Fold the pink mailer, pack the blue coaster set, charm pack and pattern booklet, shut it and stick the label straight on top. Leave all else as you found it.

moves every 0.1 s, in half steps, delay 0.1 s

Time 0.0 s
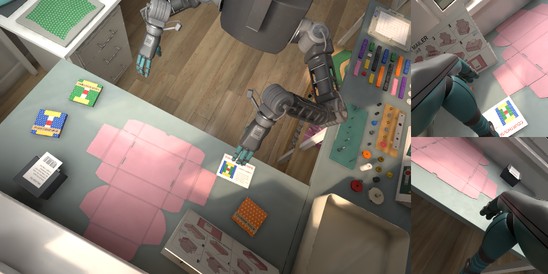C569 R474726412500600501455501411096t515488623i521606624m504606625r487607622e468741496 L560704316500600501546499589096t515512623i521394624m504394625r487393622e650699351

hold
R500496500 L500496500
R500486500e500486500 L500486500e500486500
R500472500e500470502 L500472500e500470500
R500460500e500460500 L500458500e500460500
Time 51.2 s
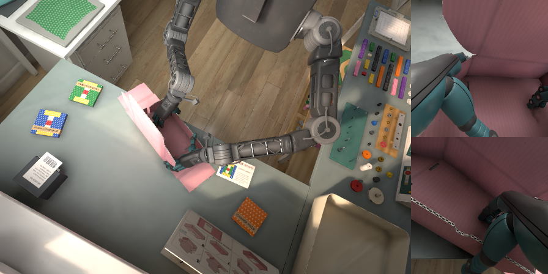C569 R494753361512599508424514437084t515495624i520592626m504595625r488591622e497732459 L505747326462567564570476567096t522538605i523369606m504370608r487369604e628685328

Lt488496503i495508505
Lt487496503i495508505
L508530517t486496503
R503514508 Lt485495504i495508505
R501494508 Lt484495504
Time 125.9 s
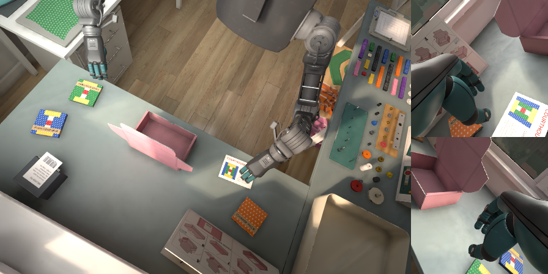C569 R431715392502599484509484402029t515525624i521569625m504569625r487570621e448656508 L571718297495600497579506561033t515477624i521429625m504429625r488428621e639726366

L531492490e493504505
hold
hold
hold
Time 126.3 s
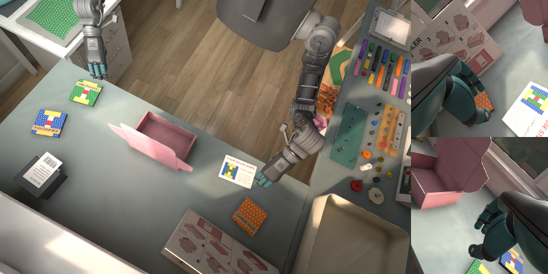C569 R430715392502599484509484402029t515525624i521569625m504569625r487570621e448656508 L580716294496600497571505570033t515477624i521429625m504429625r488428621e637727368

hold
hold
L495498497
hold
hold
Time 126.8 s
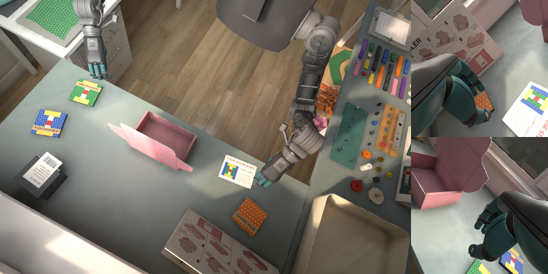C569 R430715392502599484509484402029t515525624i521569625m504569625r487570621e448656508 L580716294496600496571505570033t515477624i521429625m504429625r488428621e637727367

hold
B501500501
B507501510
B517502524
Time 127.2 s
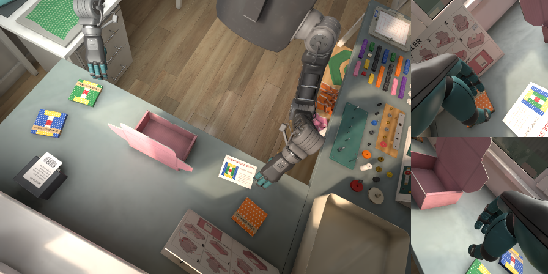C569 R430715392502599484509484402029t515525624i521569625m504569625r487570621e447656508 L579715294496600496571505570033t515477624i521429625m504429625r488428621e637727367

B525502536
B525502536
B516501523
hold
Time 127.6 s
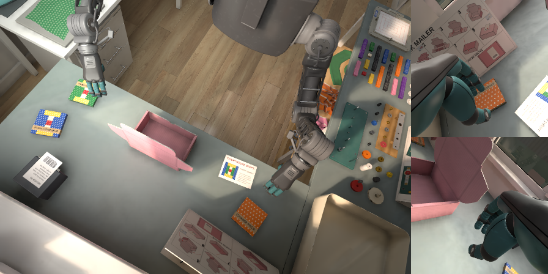C569 R432715370504599484518484403029t515525624i521569625m504569625r487570621e438656488 L589715286496600496564505576033t515477624i521429625m504429625r488428621e640727365

hold
hold
hold
hold
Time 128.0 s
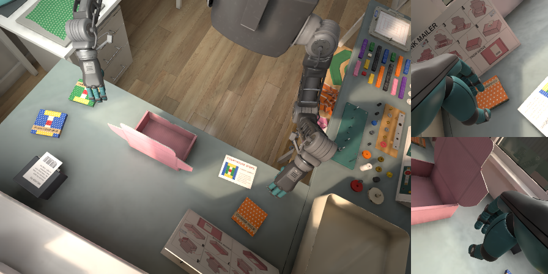C569 R432715368504599485519484403030t515525624i521569625m504569625r487570621e437656485 L590716286497600496563505577033t515477624i521429625m504429625r488428621e640727364

hold
hold
hold
Rt500499500i500501500
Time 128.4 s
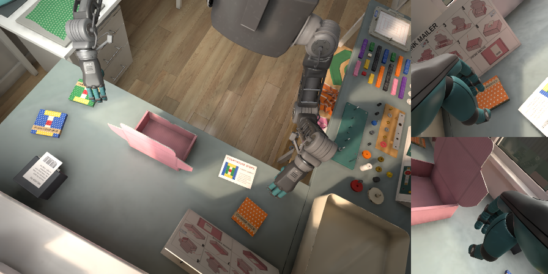C569 R432715368504599485519484403030t515525624i521569625m504569625r487570621e437656485 L590715286497600496563505577033t515477624i521429625m504429625r488428621e640727364

Rt500491502i500512501m500505501r500501500
Rt499472501i500529498m500523500r500513501
Rt499455493i500546490m500541494r500533498
Rt499454484i500546482m500546487r500548488
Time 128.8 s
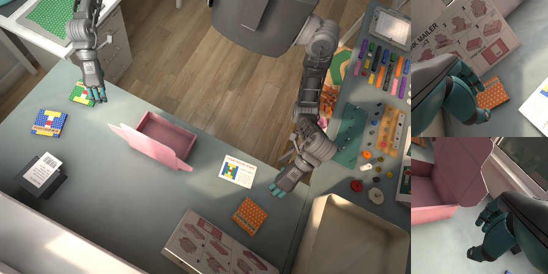C569 R432715368504599485519484403052t515513626i521583626m504577626r487574622e437656485 L590715286497600496563505577033t515477624i521429625m504429625r488428621e640727364

Rt499468483i500530484m500536484r501544484
Rt500483487r501526487
Rt501494494m500509494r500512493
Rt502497497m500504497r500504496
